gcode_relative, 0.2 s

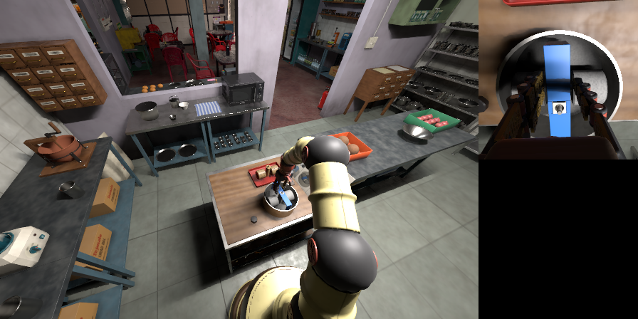R 632 -90 144, 0 0 -100, 31 -95 0, 46. Base. Camera 61 188 1026, 69 -2 -72, -3 -100 0

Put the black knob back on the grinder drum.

G91 G1 X0.4 Y-0.7 Z10.3 A0.0 B0.0 C0.0 S63.7
